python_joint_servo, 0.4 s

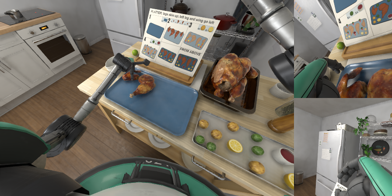R joints 91 17 -61 62 55 -35 51, 723 34 430, 44 65 -62, 83 -3 55, 22, tips 15 28 125, 24 65 125, 6 65 125, -10 40 66, -22 39 59. L joints 30 21 -26 99 0 -74 41, 596 183 58, 22 3 -98, -95 -21 -22, 90, tips 14 6 124, 24 -99 125, 7 -99 125, -10 -40 66, -22 -40 59. Torso joints 331. Base. Head 9 50. Camera 95 11 480, 59 10 -80, 15 -99 -1
right.servo_j([1.584, 0.291, -1.060, 1.083, 0.965, -0.613, 0.895])
right.gripper.move(0.022)
right.move_thumb(0.015, 0.028, 0.125)
right.move_index(0.024, 0.065, 0.125)
right.move_middle(0.006, 0.065, 0.125)
right.move_ring(-0.010, 0.040, 0.066)
right.move_little(-0.022, 0.039, 0.059)
left.servo_j([0.521, 0.361, -0.456, 1.723, 0.001, -1.300, 0.709])
left.gripper.move(0.090)
left.move_thumb(0.014, 0.006, 0.124)
left.move_index(0.024, -0.099, 0.125)
left.move_middle(0.007, -0.099, 0.125)
left.move_ring(-0.010, -0.040, 0.066)
left.move_little(-0.022, -0.040, 0.059)
torso.move(0.331)
base.move(0.000, 0.000, 0.000)
head.move(0.150, 0.880)

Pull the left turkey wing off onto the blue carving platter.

right.move_ring(-0.010, 0.040, 0.067)
right.move_little(-0.021, 0.039, 0.060)
left.servo_j([0.507, 0.353, -0.464, 1.672, -0.019, -1.240, 0.724])
left.gripper.move(0.078)
left.move_thumb(0.015, 0.000, 0.124)
left.move_index(0.024, -0.093, 0.125)
left.move_middle(0.007, -0.094, 0.125)
left.move_ring(-0.010, -0.040, 0.065)
left.move_little(-0.021, -0.040, 0.060)
